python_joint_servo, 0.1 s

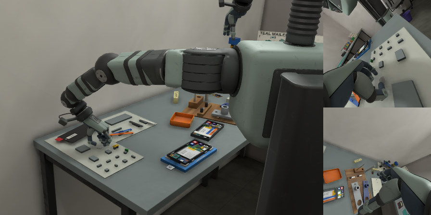R joints 142 -2 57 75 61 -22 -11, 562 12 402, 0 0 -100, 100 0 0, 81, tips 13 -10 103, 18 89 104, 3 90 105, -11 90 102. L joints 81 51 23 37 -9 -85 -144, 411 485 12, -2 -7 -100, 28 96 -7, 14, tips 14 -21 90, 14 -58 92, 6 -36 63, -8 -34 56. Torso joints 822. Base. Camera -673 388 618, 92 -10 -38, -9 -99 5
right.servo_j([2.477, -0.043, 1.001, 1.314, 1.064, -0.392, -0.188])
right.gripper.move(0.081)
right.move_thumb(0.013, -0.010, 0.103)
right.move_index(0.018, 0.089, 0.104)
right.move_middle(0.003, 0.090, 0.105)
right.move_ring(-0.011, 0.090, 0.102)
left.servo_j([1.422, 0.888, 0.406, 0.645, -0.162, -1.487, -2.520])
left.gripper.move(0.014)
left.move_thumb(0.014, -0.021, 0.090)
left.move_index(0.014, -0.058, 0.092)
left.move_middle(0.006, -0.036, 0.063)
left.move_ring(-0.008, -0.034, 0.056)
torso.move(0.822)
base.move(0.000, 0.000, 0.000)

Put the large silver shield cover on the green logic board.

right.servo_j([2.476, -0.044, 1.000, 1.312, 1.064, -0.393, -0.189])
left.servo_j([1.375, 0.873, 0.442, 0.588, -0.151, -1.515, -2.524])
left.gripper.move(0.013)
left.move_thumb(0.014, -0.022, 0.090)
left.move_index(0.014, -0.056, 0.092)
left.move_ring(-0.008, -0.034, 0.055)
